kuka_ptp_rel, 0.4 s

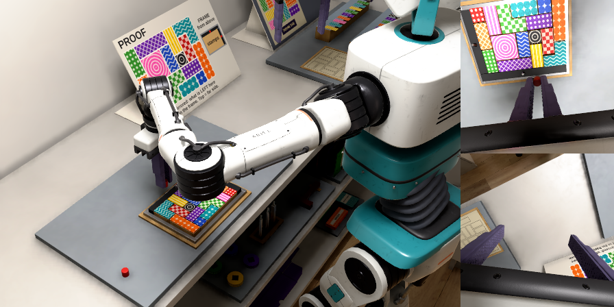R joints 104 20 -84 80 101 -103 76, 498 -82 263, 1 0 -100, 26 97 1, 128. L joints 53 86 -56 107 86 -87 39, 378 467 88, 1 1 -100, -31 95 1, 15. Torso joints 371. Base. Camera -518 945 992, 61 -47 -63, -61 -79 0

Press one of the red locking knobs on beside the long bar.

R: PTP_REL {A1 0.01, A2 0.04, A3 0.01, A4 0.07, A5 0.01, A6 0.00, A7 0.03}
L: PTP_REL {A1 -0.97, A2 -1.89, A3 -0.50, A4 3.70, A5 -1.83, A6 0.58, A7 5.30}
L: GRIP(6.9)
